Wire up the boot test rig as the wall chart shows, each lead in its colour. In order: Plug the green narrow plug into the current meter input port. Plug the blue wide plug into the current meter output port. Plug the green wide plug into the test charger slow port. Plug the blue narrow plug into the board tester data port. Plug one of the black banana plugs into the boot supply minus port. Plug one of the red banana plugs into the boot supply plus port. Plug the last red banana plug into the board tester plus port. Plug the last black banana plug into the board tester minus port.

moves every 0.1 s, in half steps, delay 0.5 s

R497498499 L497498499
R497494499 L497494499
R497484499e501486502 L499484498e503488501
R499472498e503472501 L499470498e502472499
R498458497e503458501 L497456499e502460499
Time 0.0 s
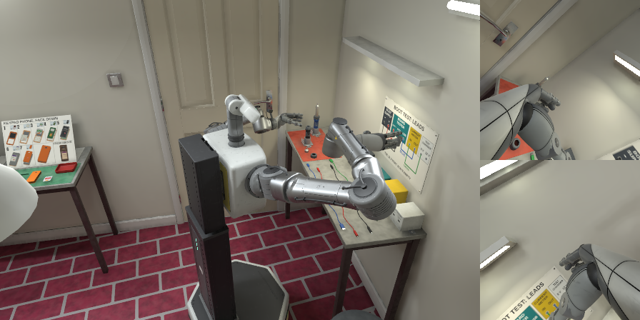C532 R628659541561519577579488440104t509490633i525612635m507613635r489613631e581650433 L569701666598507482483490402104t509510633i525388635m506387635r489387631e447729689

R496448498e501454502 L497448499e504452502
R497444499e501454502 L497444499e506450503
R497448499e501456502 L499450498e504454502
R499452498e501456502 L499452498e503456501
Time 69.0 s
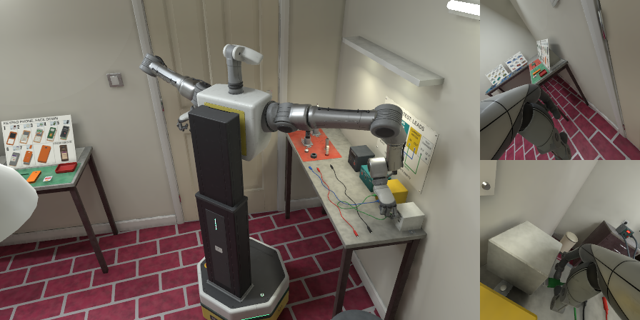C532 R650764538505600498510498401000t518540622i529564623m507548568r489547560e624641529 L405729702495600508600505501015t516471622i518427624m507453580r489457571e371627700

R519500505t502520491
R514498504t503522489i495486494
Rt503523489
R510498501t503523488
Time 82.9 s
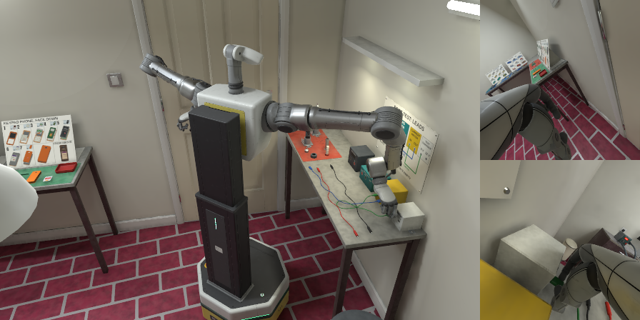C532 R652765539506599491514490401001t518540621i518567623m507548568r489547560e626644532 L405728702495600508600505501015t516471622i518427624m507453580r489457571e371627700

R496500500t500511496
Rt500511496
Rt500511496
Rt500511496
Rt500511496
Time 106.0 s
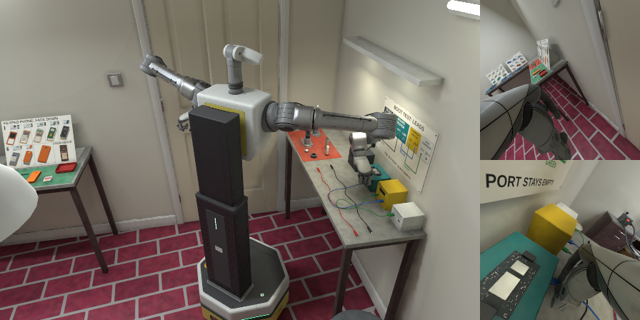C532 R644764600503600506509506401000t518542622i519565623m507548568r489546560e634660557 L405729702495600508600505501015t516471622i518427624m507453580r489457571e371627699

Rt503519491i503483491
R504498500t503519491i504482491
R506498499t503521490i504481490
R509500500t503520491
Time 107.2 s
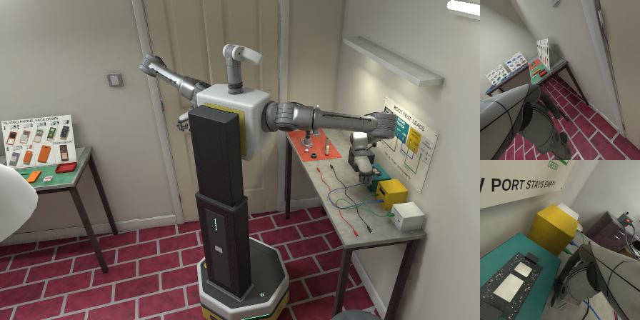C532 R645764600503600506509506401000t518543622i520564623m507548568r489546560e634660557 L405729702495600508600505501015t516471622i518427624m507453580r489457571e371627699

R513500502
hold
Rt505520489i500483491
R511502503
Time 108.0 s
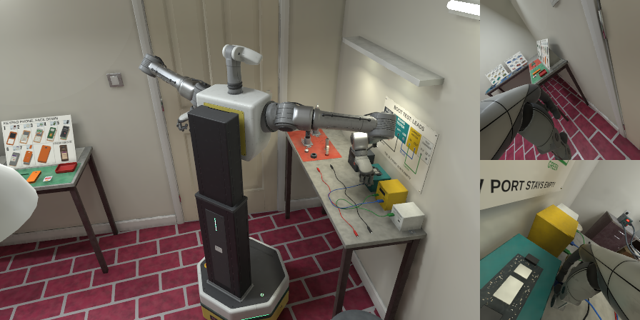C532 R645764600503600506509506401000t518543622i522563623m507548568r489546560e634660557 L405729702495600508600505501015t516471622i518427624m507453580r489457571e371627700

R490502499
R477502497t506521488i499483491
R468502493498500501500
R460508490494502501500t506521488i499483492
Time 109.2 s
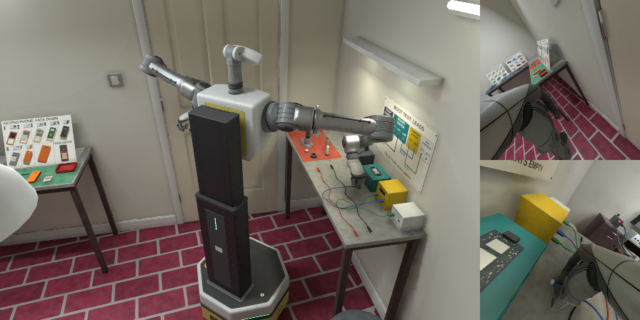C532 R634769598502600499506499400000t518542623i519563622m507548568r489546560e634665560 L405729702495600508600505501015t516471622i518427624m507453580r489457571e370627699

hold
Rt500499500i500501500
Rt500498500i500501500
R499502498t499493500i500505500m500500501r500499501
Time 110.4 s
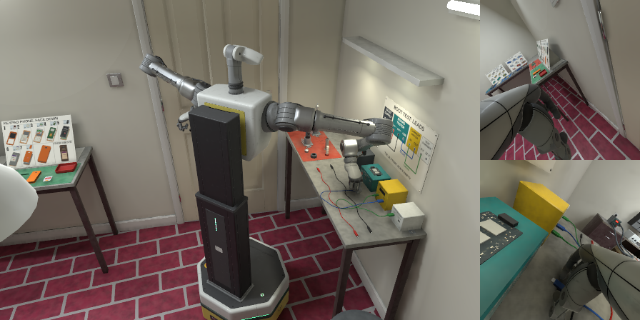C532 R633773598502600497506497400014t516530622i518573623m507547574r489544566e634669562 L405729702495600508600505501015t516471622i518427624m507453580r489457571e371627699

R485492497
hold
hold
R502500499500502500500
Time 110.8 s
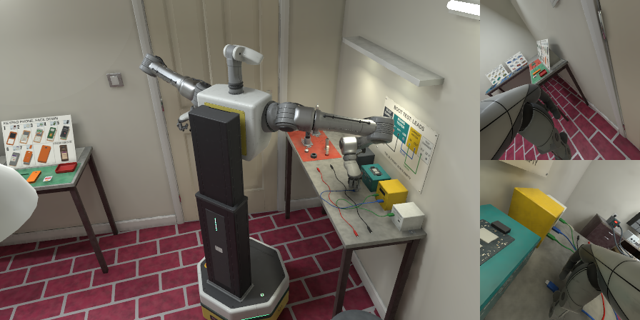C532 R630769597502600497506497400012t516531622i518571623m506547579r489543571e634667561 L405729702495600508600505501015t516471622i518427624m507453580r489457571e371627699

R502504499500506500500
R504508500500512500500
R509514500500522500500
R512520498500528500500
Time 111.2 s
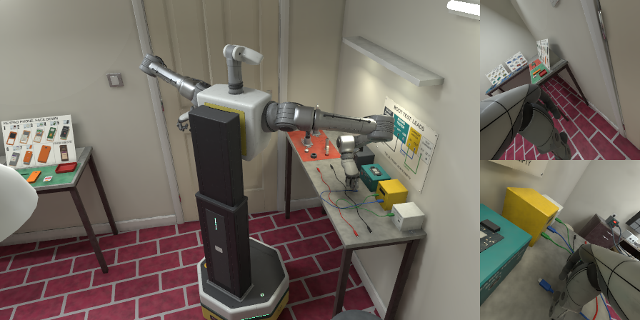C532 R628767597502600497506497400011t517531622i518570623m507547580r489543571e634665561 L405729702495600508600505501015t516471622i518427624m507453580r489457571e370627699

R511524499500524500500
R508524498500516500500
R503520498
R499516498
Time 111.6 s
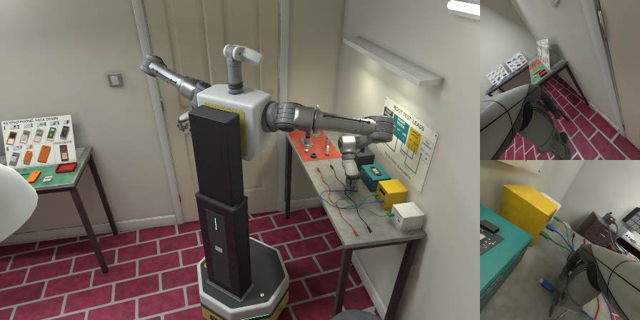C532 R629768597502600497500497400011t517531622i518570623m507547580r489543571e634666561 L405729702495600508600505501015t516471622i518427624m507453580r489457571e370627699

R499514498
Rt500503500i500497500m500500499r500500499
Rt500504500i501495499m500500496r500500497
Rt500504500
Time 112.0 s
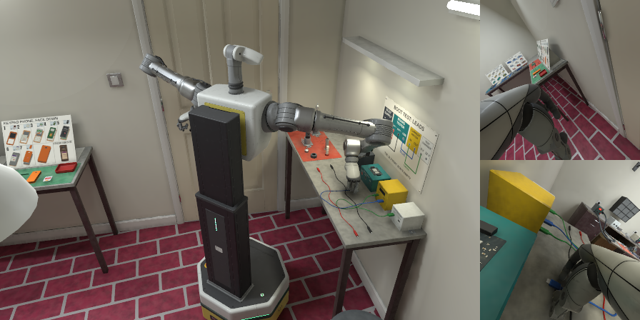C532 R631774597501600496484496401011t517532622i518570623m507547580r489543571e634670562 L405729702495600508600505501015t516471622i518427624m507453580r489457571e370627699

Rt500504500m500500497r500500497
Rt500503501m500500497r500500497
R500510496500500500500
Rt500502501i500499501m500500497r500500497
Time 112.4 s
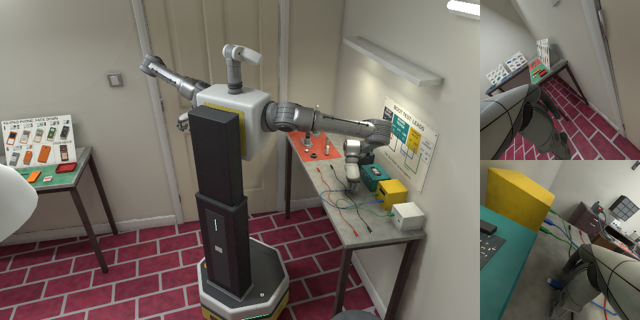C532 R631774597502600496484496401011t517532621i518571622m507547579r489543570e634670562 L405729702495600508600505501015t516471622i518427624m507453580r489457571e371627699

Rt500502501m500500497r500501497
Rt500504500i500497500
Rt500511498i501491497m500501498r500502499
Rt501518495i502485493r500502499
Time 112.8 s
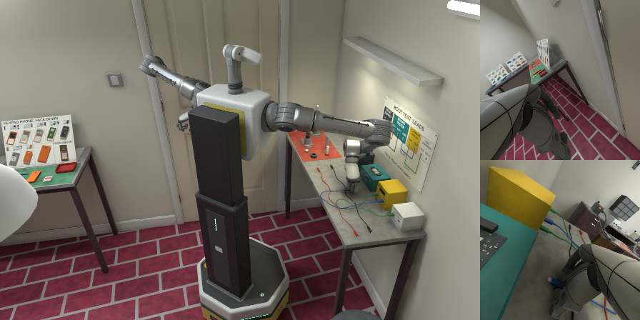C532 R631774597502600496484497401007t517533620i519567621m507547575r489543566e634671563 L405729702495600508600505501015t516471622i518427624m507453580r489457571e371627699

Rt501518495i503486493m500501498r500501498
Rt501517496i502487495m500501498r500501498
Rt501516496m500501498
Rt501516496i502487494r500501499
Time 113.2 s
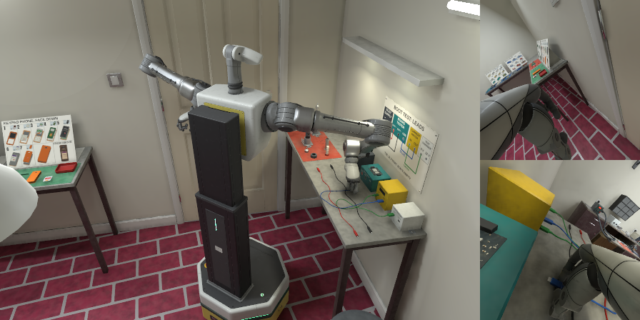C532 R631774597502600496484497401006t517534620i519565621m507547571r489544563e634671563 L405729702495600508600505501015t516471622i518427624m507453580r489457571e371627699

Rt501517495i503487493
Rt501518495
Rt501518495
R501506493t501517495i500486493
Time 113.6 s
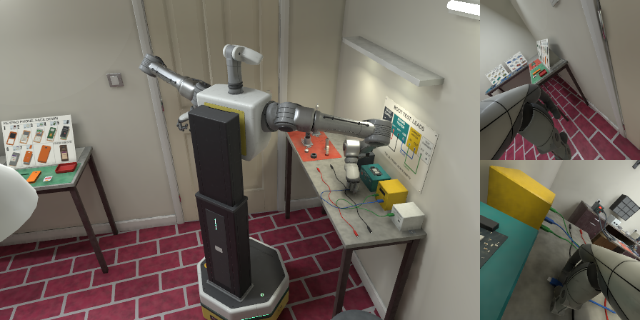C532 R631774598502600497484497401000t518538619i519561620m507548569r489546561e633671563 L405729702495600508600505501015t516471622i518427624m507453580r489457571e370627699

Rt502517495
R501504493t502517494
Rt502518494i495486492m500500499
hold
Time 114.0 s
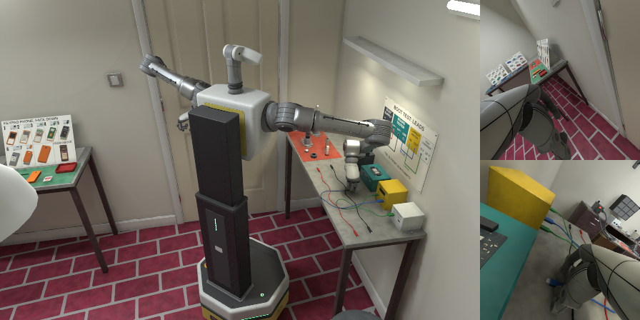C532 R631774598502600497484497401000t518539620i523561621m507549568r489547561e634671563 L405729702495600508600505501015t516471622i518427624m507453580r489457571e370627699

R500502496
R500500496
hold
R500498496i495485491
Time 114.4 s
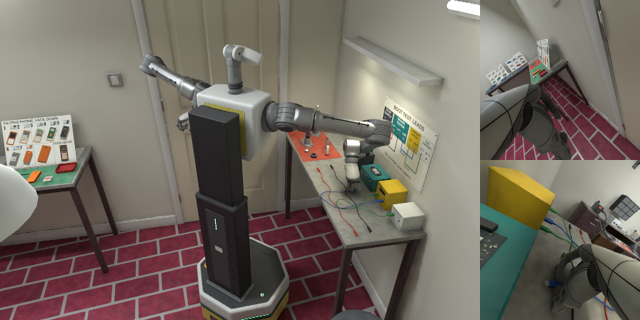C532 R631774597502600496484497401000t518539620i528559621m507549568r489547561e634671562 L405729702495600508600505501015t516471622i518427624m507453580r489457571e370627699

R500494496t504518493
R499490498t505518493
R500490500t505518493i502485492
Rt505518493
R499496498t505518493
Rt505518492
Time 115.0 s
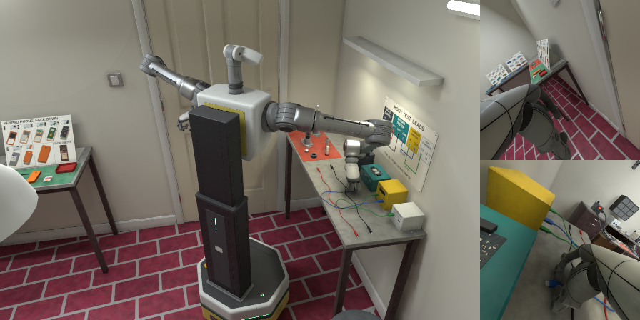C532 R631774597502600496484496401000t518539621i526560622m507549567r489547561e634670562 L405729702495600508600505501015t516471622i518427624m507453580r489457571e370627699

Rt505518492
Rt505518492
R502492499500496500500t505518493
R504486500501488497500t505518493
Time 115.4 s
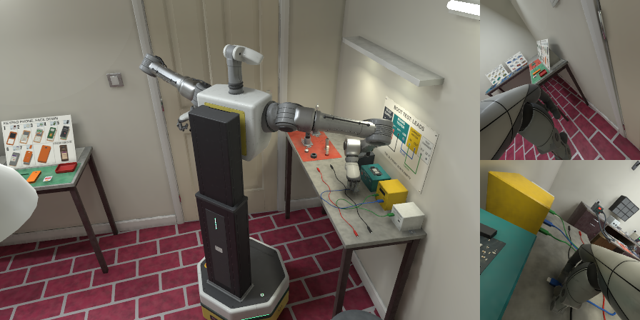C532 R631773597502600496484496401000t518539621i519561622m507549567r489547561e634669562 L405729702495600508600505501015t516471622i518427624m507453580r489457571e370627699

R508476502501480493500t505518493
R513468502500474491500t505518493
R518466504501474493500t505518493
R522472502501478493500t505518493
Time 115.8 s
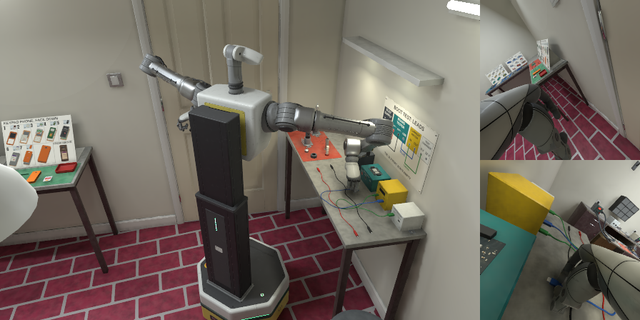C532 R631772597502600496484496401000t518539621i519561622m507549567r489547561e634669562 L405729702495600508600505501015t516471622i518427624m507453580r489457571e370627699

R523484501500486496500t505518493i503484491
R522492502t505518493
R514498501t505518493
Rt505518492
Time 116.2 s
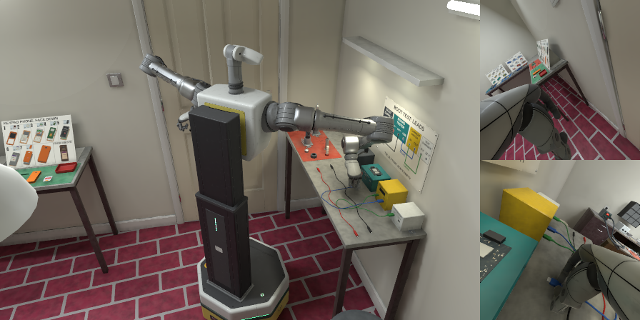C532 R633768598506600497497497400000t518539621i519562622m507549567r489547561e634666562 L405729702495600508600505501015t516471622i518427624m507453580r489457571e370627699

Rt505518492i501483490
Rt505518493
Rt505518493
R499500498500502500500t505518493
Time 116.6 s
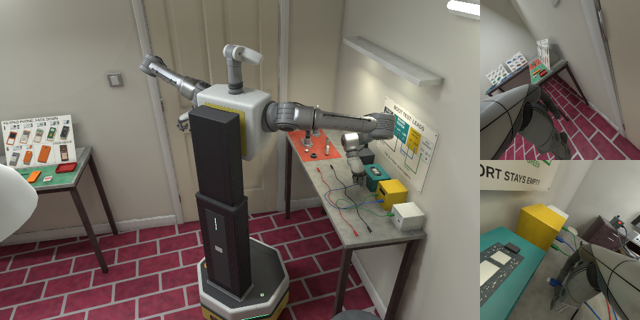C532 R638764598509600498508497400000t518539621i521562622m507549567r489547561e634662561 L405729702495600508600505501015t516471622i518427624m507453580r489457571e370627699

R499500498500506500500t505518492i502484490
R499500498500510500500t505518492
R499500498498512501500t506518492
R501500497498510501500t506518493
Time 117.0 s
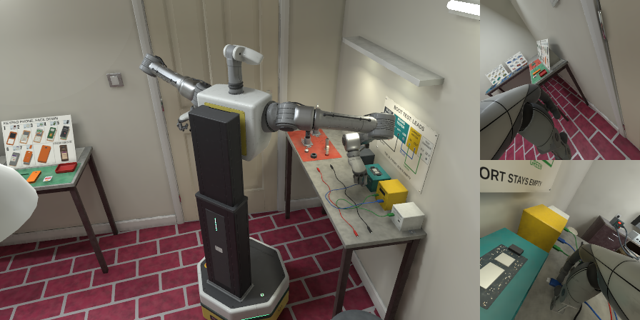C532 R639764598509600498508497400000t518540621i521562622m507549567r489547561e635662561 L405729702495600508600505501015t516471622i518427624m507453580r489457571e370627699

R501500497500508500500t506518493
R499500498500504500500t506518493
Rt506518492i501483490
Rt506518492
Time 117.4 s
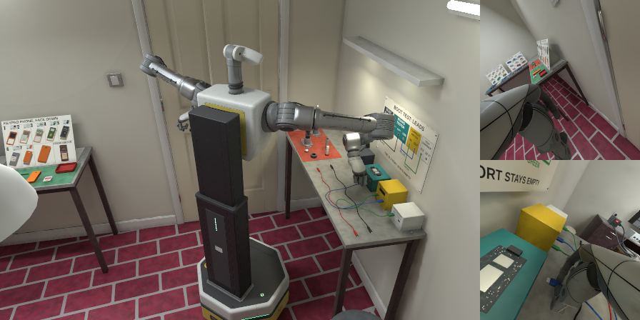C532 R639764598509600497504497400000t518539621i522561622m507549567r489547561e635663561 L405729702495600508600505501015t516471622i518427624m507453580r489457571e370627699

Rt506518493i501484491
Rt506518493i503485492
Rt506518493i503484491
R500498500500498500500t506517492i499483489
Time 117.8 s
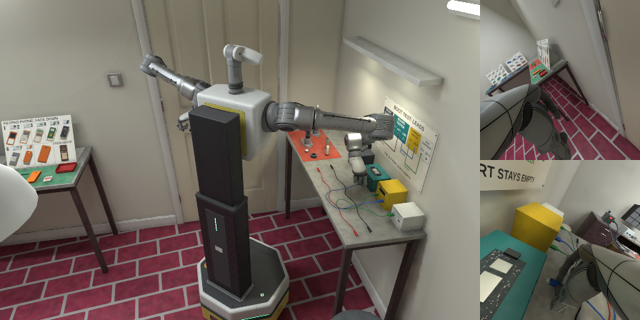C532 R639765598508600496498496400000t518540621i522561622m507549567r489547561e634664562 L405729702495600508600505501015t516471622i518427624m507453580r489457571e370627699

R500498500502494499500t506517493
R499498498501490497500t506517493i502484491
R501498497501488497500t506517493
R502498499501488497500t506517493i501483490
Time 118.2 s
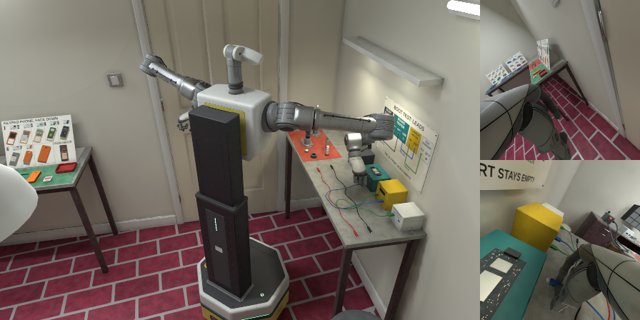C532 R639765598508600496498496400000t518540621i524562622m507549567r489547561e634664562 L405729702495600508600505501015t516471622i518427624m507453580r489457571e370627699

R502498499502492499500t507517493i499482489
R499498498500496500500t507517493
R498498497500498500500t507517493i501483490
R499500498t507518493i503485492
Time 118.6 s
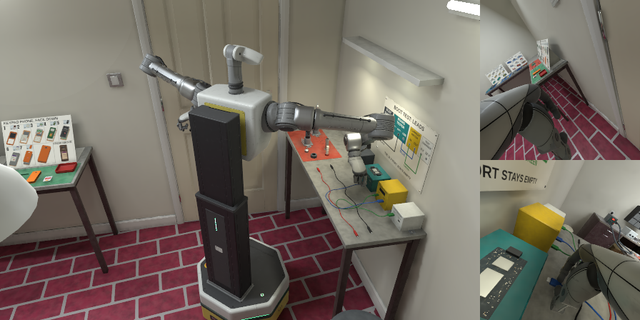C532 R639765598509600496502496400000t518540621i521562622m507549567r489547561e634663562 L405729702495600508600505501015t516471622i518427624m507453580r489457571e370627699

Rt507518493
Rt507518492i503484491
Rt507517492
R503498498t507517493
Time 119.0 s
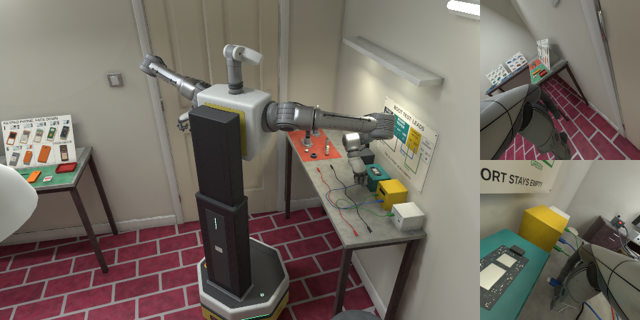C532 R639764598510599498508497400000t518540621i519562622m507549567r489547561e635663561 L405729702495600508600505501015t516471622i518427624m507453580r489457571e370627699

R508498498t507517493i502483490
R512498500t507517493
R514498501t507517493
R513498502t507517493i503484491
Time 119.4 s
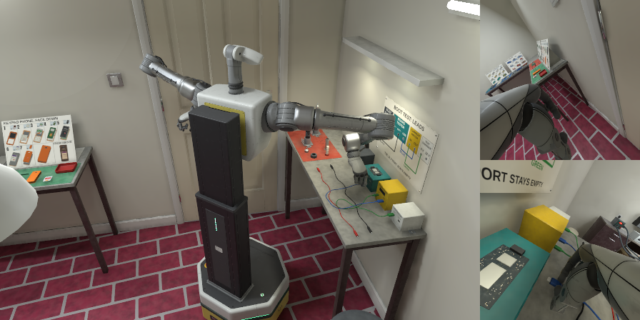C532 R639765598510599498509497400000t518540621i519562622m507549567r489547561e635663561 L405729702495600508600505501015t516471622i518427624m507453580r489457571e370627699

R512498500t507517493
R507500501t507517493
R506498499t507517493i497481488
R506498499t508516493i496481487
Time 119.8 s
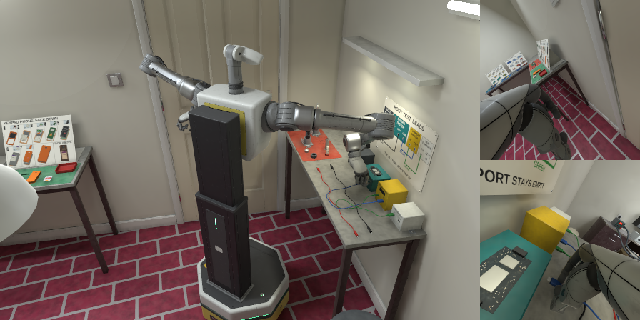C532 R641765598510599498508497400000t518540621i519562622m507549567r489547561e635663561 L405729702495600508600505501015t516471622i518427624m507453580r489457571e370627699

R506498499t508517493
R504500500t508517493i501483490
Rt508518493i503485492
Rt508518493
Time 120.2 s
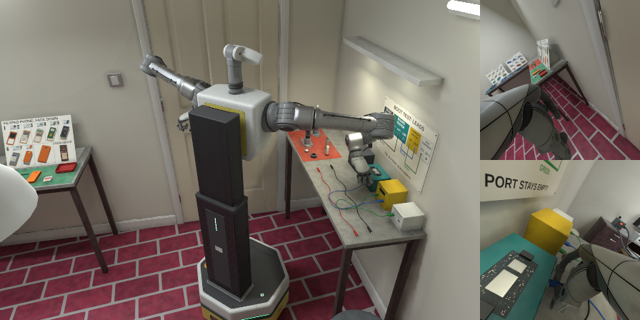C532 R643765599510600498508497400000t518541621i528561622m507549567r489547561e635663562 L405729702495600508600505501015t516471622i518427624m507453580r489457571e370627699

Rt508517493i503484491
Rt508517493
R501498497t508517493i502483490
R498498501t508516493i499480487
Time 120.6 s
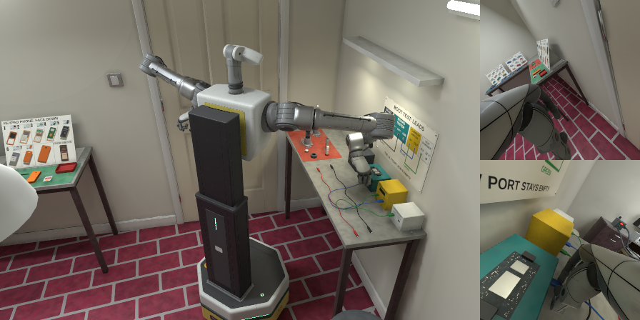C532 R644765599510599498508497400000t518540621i519562622m507549567r489547561e635663562 L405729702495600508600505501015t516471622i518427624m507453580r489457571e370627699

R498500501t508515494
Rt508516494i501481489
R500500496t508517493i503484491
Rt508517493
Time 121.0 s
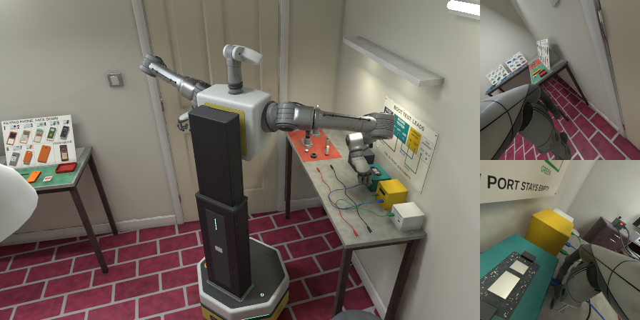C532 R644765599510599497508496400000t518541621i525563623m507549567r489547561e635663562 L405729702495600508600505501015t516471622i518427624m507453580r489457571e371627699

R502500496t509517493
R504500500t508517493i501482489
Rt509516493i501481489
Rt509517493i501482489
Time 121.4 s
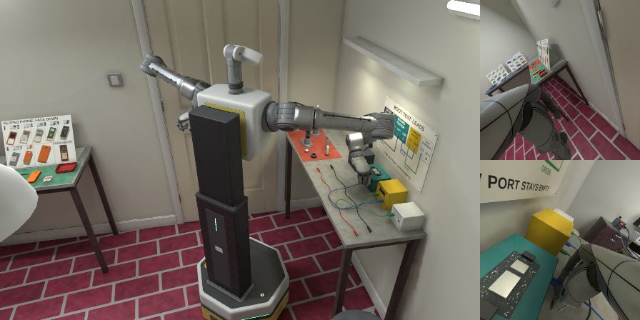C532 R644765599510599498508497400000t518540621i519562622m507549567r489547561e635663562 L405729702495600508600505501015t516471622i518427624m507453580r489457571e371627699

Rt509517493i503483490
Rt509517493i503484491
Rt509517493
Rt509517493
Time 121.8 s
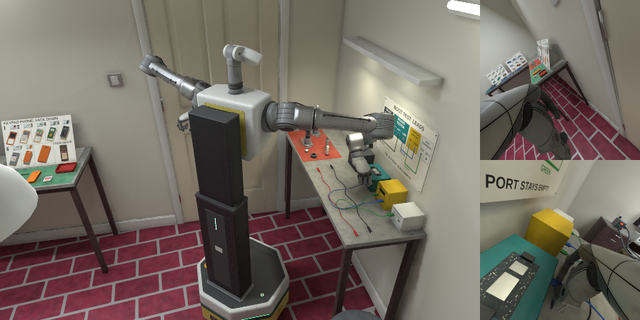C532 R644765599510599498508497400000t518540621i522562622m507549567r489547561e635663562 L405729702495600508600505501015t516471622i518427624m507453580r489457571e370627699

R504498502t509516494i499480487
Rt509515494i497479486
R504500502t509515494i498480487
Rt510517493i503483490
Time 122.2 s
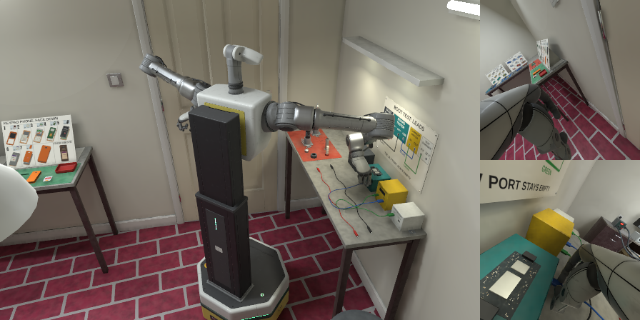C532 R644765599510599498509497400000t518540621i519562622m507549567r489547561e635663562 L405729702495600508600505501015t516471622i518427624m507453580r489457571e370627699

R504498495t510518493i503485492
Rt510518493
R503498498t510518493
Rt510517493i503484491
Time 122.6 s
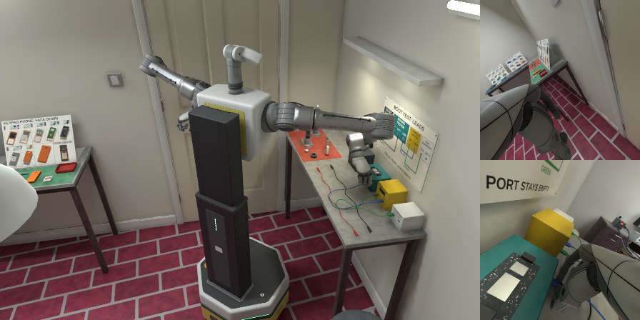C532 R644765599510599498508497400000t518540621i520562622m507549567r489547561e635663562 L405729702495600508600505501015t516471622i518427624m507453580r489457571e371627699

R504500500t510517493i502483490
Rt510517493i503484491
Rt510517493
Rt510517493i502483490
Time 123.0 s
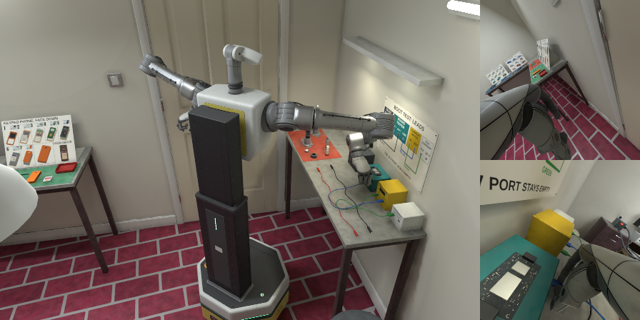C532 R645765599510599498509497400000t518540621i520562622m507549567r489547561e635663562 L405729702495600508600505501015t516471622i518427624m507453580r489457571e370627699

Rt510516493i499480487
Rt510516494
Rt510517493i503484491
Rt510517493
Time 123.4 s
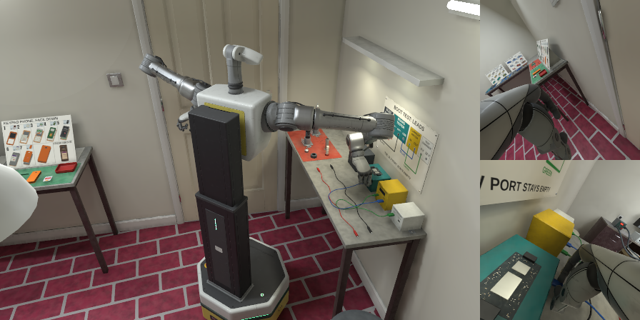C532 R645765599510599497509497400000t518540621i521562622m507549567r489547561e635663562 L405729702495600508600505501015t516471622i518427624m507453580r489457571e371627699

R502500496t510517493
R505502497t510517493
R506502499t510517494
R508502498t510517494
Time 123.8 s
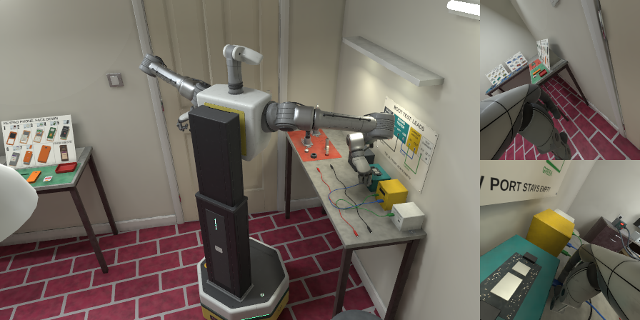C532 R645765599510599498509497400000t518540620i519562622m507549567r489547561e635663562 L405729702495600508600505501015t516471622i518427624m507453580r489457571e371627699

R509502500t510517494
R509502500t510517493
R512500500t510517493
R511502499t510517493
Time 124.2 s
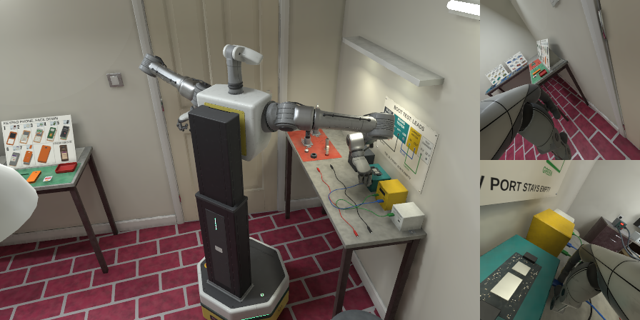C532 R645765599510599498509497400000t518540620i519562622m507549567r489547561e635663562 L405729702495600508600505501015t516471622i518427624m507453580r489457571e370627699

R511502499t510517494
R508502498t510517494
R508498498t510517494
Rt510517493
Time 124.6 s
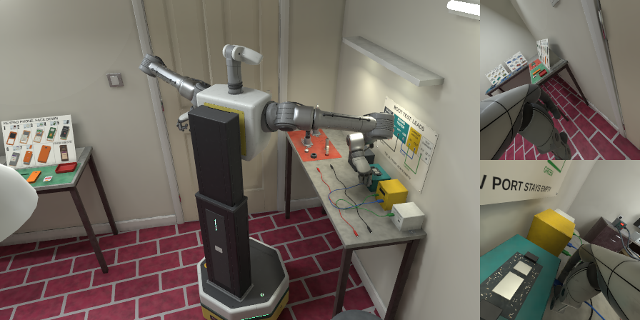C532 R645765599510599497509497400000t518540621i519562622m507549567r489547561e635663562 L405729702495600508600505501015t516471622i518427624m507453580r489457571e371627699

R506498499t510517493
Rt510517493
R506502499t510517494
Rt509517494
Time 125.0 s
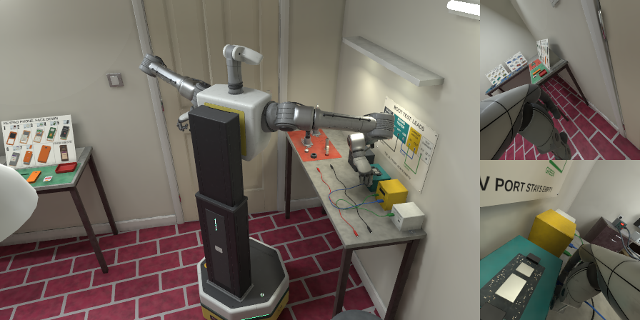C532 R646765599510599497508497400000t518540621i519562622m507549567r489547561e635663562 L405729702495600508600505501015t516471622i518427624m507453580r489457571e371627699

Rt509517494
Rt509517493
Rt509517493
R503500498t509517493
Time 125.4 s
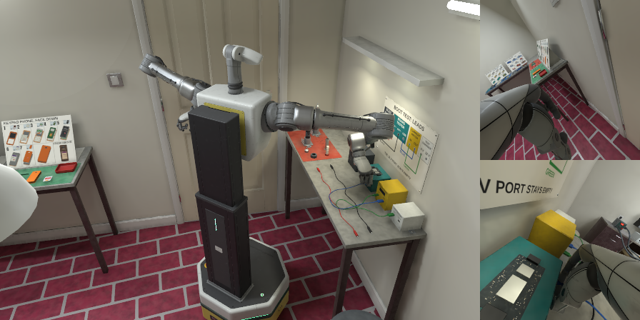C532 R646765599510599497509497400000t518540621i519562622m507549567r489547561e635663562 L405729702495600508600505501015t516471622i518427624m507453580r489457571e371627699

R499500498t509516493
R495500496t509516493
R495500496t509516494
R496500498t509516494
Rt509516494i503483490
Rt509516494
